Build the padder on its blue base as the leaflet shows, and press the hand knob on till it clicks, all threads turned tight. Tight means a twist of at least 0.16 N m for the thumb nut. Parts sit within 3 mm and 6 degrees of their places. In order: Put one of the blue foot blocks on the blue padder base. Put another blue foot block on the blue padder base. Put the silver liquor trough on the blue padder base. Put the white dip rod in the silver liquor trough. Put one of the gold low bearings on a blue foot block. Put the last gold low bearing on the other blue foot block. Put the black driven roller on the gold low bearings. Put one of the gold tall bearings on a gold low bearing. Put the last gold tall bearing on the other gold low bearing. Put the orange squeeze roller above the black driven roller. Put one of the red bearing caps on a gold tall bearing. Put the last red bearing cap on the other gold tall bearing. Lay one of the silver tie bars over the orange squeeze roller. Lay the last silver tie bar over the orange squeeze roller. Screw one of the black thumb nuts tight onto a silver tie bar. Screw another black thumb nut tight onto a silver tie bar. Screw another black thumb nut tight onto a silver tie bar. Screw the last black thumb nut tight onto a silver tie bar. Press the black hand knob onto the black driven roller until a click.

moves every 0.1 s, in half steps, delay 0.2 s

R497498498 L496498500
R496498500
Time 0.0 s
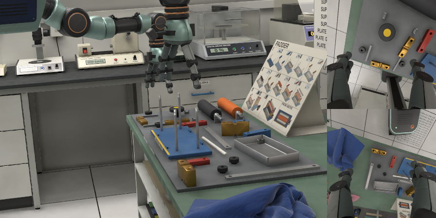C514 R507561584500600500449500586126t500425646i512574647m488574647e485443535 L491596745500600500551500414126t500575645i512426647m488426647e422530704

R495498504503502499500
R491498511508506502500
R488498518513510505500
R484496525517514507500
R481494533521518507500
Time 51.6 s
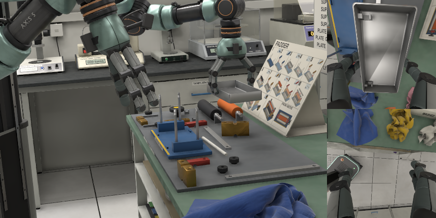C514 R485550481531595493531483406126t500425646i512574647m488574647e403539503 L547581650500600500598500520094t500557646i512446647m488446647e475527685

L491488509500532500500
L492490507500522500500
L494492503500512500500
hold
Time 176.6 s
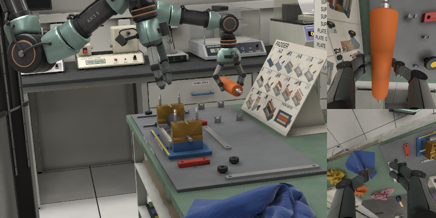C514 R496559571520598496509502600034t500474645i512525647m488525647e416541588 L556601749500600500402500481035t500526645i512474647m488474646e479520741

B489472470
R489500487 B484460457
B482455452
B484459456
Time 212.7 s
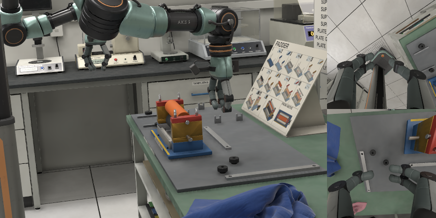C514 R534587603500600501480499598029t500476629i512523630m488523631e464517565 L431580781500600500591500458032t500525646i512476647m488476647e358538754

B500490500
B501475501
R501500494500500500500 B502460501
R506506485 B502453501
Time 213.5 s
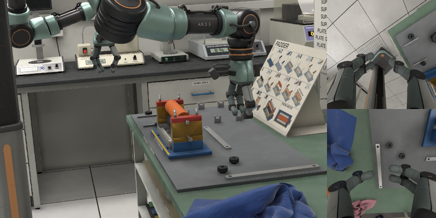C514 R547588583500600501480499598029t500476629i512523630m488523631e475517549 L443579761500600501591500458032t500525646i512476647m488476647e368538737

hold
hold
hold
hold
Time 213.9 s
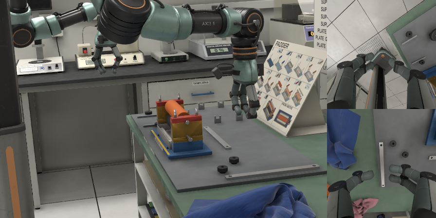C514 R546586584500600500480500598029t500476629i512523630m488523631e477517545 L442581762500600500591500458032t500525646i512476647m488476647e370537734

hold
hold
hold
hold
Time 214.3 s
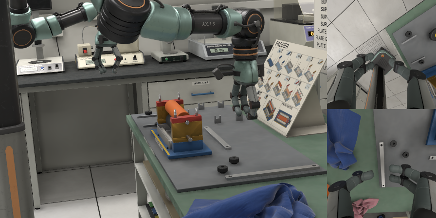C514 R548587581500600501480499598029t500476629i512523630m488523631e477517545 L444580760500600500591500458032t500525646i512476647m488476647e370538733

hold
R498526499
R500556496
R500580496
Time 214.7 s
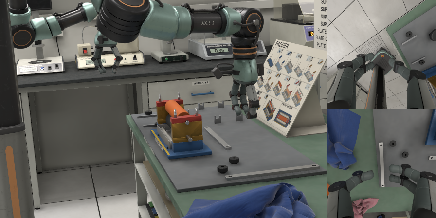C514 R547587582500600500480500598029t500476629i512523630m488523631e477517545 L443580761500600500591500458032t500525646i512476647m488476647e371538733

R499588497498500499500
R496580500
R496558503
R496532500
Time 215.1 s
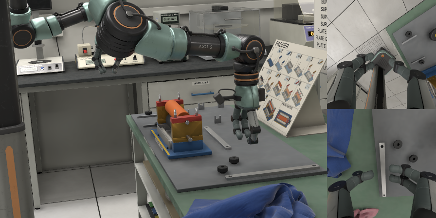C514 R547605581499600500480500598029t500476629i512523630m488523631e475526553 L444580760500600500591500458032t500525646i512476647m488476647e371538733

hold
hold
hold
L498498499
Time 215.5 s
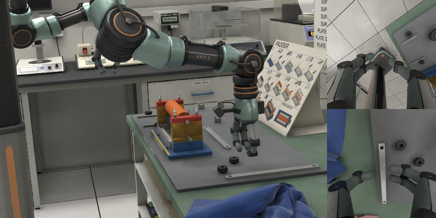C514 R547611582500600500480500598029t500476629i512523630m488523631e474530558 L444580760500600500591500458032t500525646i512476647m488476647e370538733

hold
hold
R526500507
R555504512
R574512519
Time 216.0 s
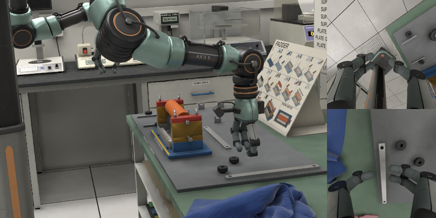C514 R547611581500600500480500598029t500476629i512523630m488523631e474530558 L444580760500600500591500458032t500525646i512476647m488476647e371538733

R576520520
R553540516
R524558506
R502556501
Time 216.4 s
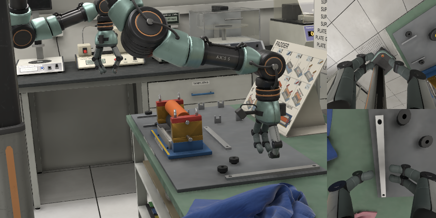C514 R564616586499600500480500598029t500476629i512523630m488523631e490530575 L444580760500600500591500458032t500525646i512476647m488476647e371538733

R497538498
R498526499
R498520499
R498512499
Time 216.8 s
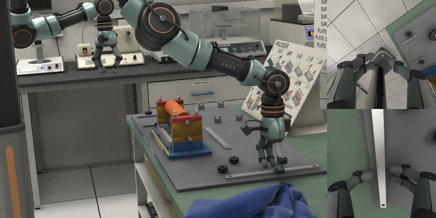C514 R564626586500600500480500598029t500476629i512523630m488523631e495528583 L443580760500600500591500458032t500525646i512476647m488476647e370538733

hold
Rt500499500
Rt500502500i500498500m500498500
Rt500505498i500496499m500496499
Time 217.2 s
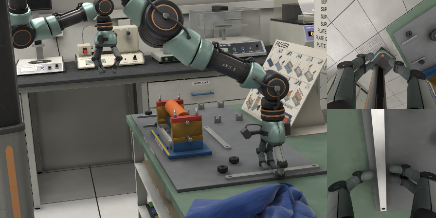C514 R564627586500600500480500598029t500476629i512522630m488522630e497527584 L443580760500600500591500458032t500525646i512476647m488476647e370538733

Rt500510496i500492497m500492497
Rt500515493i500487495m500487495
R497498498t500513494i500488495m500488495
Rt500510496i500490497m500490497
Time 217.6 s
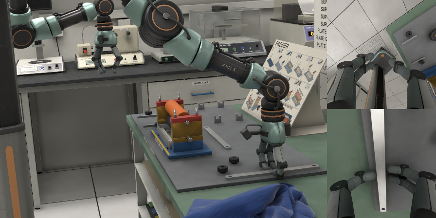C514 R564627586500600500480500598018t500482627i512518628m488518628e497527585 L444580760500600500591500458032t500525646i512476647m488476647e371538733

Rt500511495
R498494499t500512494i500490496m500489496
R498472499t500513493i500488495m500488495
R498442499
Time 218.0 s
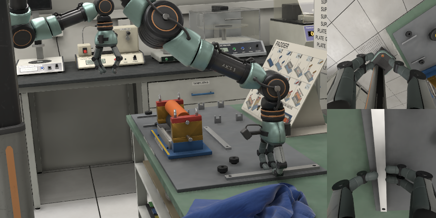C514 R564627586500600500480500598013t500485627i512515629m488515629e496527584 L444580760500600500591500458032t500525646i512476647m488476647e370538733

R493422501501496498500
R486420504500490500500t500514492i500487494m500487494
R476434510500478500500
R471454516502466501500
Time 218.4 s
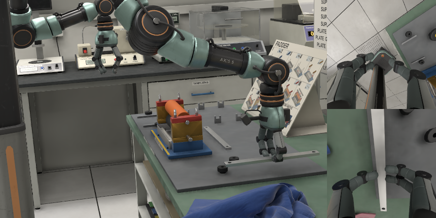C514 R564615586501600500478500598012t500485628i512515629m488515630e490530577 L444580760500600500591500458032t500525646i512476647m488476647e370538733

R466470515502462501500
R466472515500460500500
R464472514500462500500
R463472516500460500500
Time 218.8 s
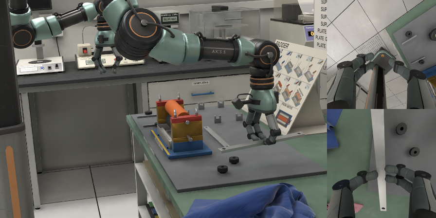C514 R558606589501600500456500590012t500485629i512514630m488514630e483531568 L444580760500600500591500458032t500525646i512476647m488476647e371538733

R463472516500462500500
R463472516501462503500
R464470514501460503500
R466472515500460500500
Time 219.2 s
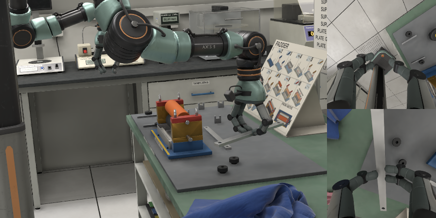C514 R549600593500600500430500571012t500485629i512514630m488514630e476531562 L444580760500600500591500458032t500525646i512476647m488476647e371538733

R463472516500462500500
R463472516500462500500
R464472514500460500500
R464472514500460500500
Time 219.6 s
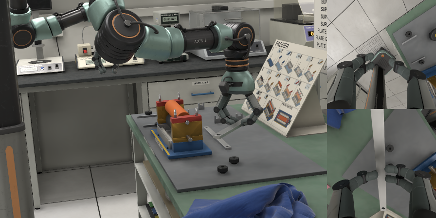C514 R543595596500600500414500551012t500485629i512514630m488514630e473531559 L444580760500600500591500458032t500525646i512476647m488476647e371538733

R463472516500460500500
R463474516501462503500
R464478514501462503500
R464482514500462500500
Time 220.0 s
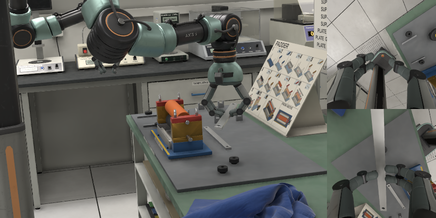C514 R536590599501600500403501524012t500485629i512514630m488514630e470529555 L444580760500600500591500458032t500525646i512476647m488476647e371538733

R463484516500462500500
R464486514500462500500
R470490513500468500500
R476494510500474500500
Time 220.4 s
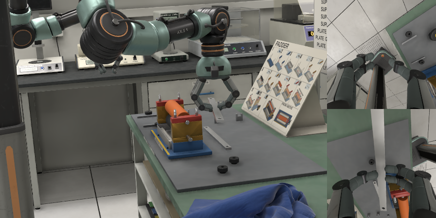C514 R529586602500600500400500496012t500485629i512514630m488514630e467529553 L444580760500600500591500458032t500525646i512476647m488476647e371538733

R487494507
R495496502
hold
R498498499500498500500
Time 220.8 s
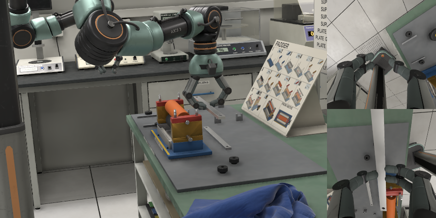C514 R525585604500600500402500481012t500485629i512514630m488514630e464530553 L444580760500600500591500458032t500525646i512476647m488476647e371538733

hold
R498498499500500500500t500515490
hold
B501507500
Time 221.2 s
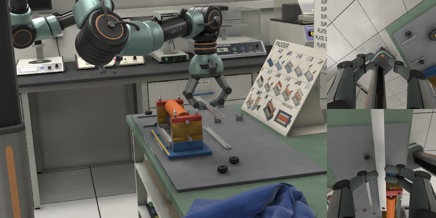C514 R525585604500600500402500480012t500485629i512514630m488514630e464530553 L444580760500600500591500458032t500525646i512476647m488476647e371538733

B502519500
B504535500
B505547500
B506556501
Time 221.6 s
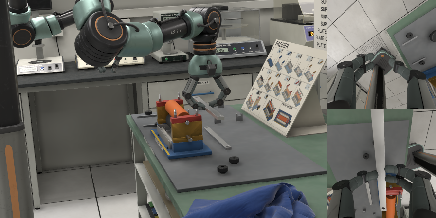C514 R523586609500600500402500480012t500485629i512514630m488514630e461530560 L442579765500600501591501458032t500525646i512476647m488476647e368538740

B506561501
B506559501
B505552500
B504542500
